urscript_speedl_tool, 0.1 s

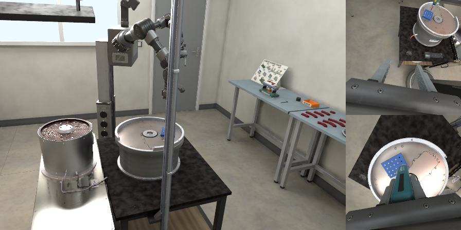R 11 598 1509, 0 100 0, -30 0 -95, 34. L 98 476 2212, 11 77 -63, -99 0 -17, 60. Base. Camera 1711, 2 39 92, 100 -6 0

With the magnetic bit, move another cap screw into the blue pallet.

speedl(in_tool([0.011, 0.030, -0.005, 0.00, 0.00, 0.00]), a=5) # right
rq_move(255) # right
speedl(in_tool([0.000, 0.000, 0.000, 0.00, 0.00, 0.00]), a=5) # left
rq_move(117) # left
set_base([0.000, 0.000, 0.00])
